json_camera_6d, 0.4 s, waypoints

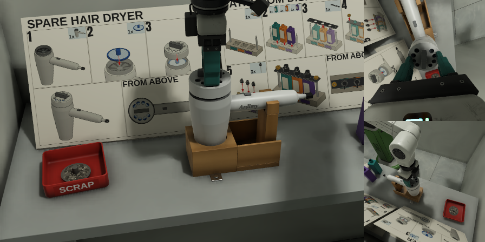R 55 -97 889, 4 83 56, 2 56 -83, 58. Camera 643, -4 -83 -56
{"arm": {"position": [0.055, -0.097, 0.889], "rotation": [0.999, -0.038, -0.008, 0.015, 0.564, -0.826], "gripper": 0.058}}

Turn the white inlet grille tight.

{"arm": {"position": [0.054, -0.098, 0.890], "rotation": [0.613, -0.459, 0.643, 0.789, 0.322, -0.523], "gripper": 0.058}}
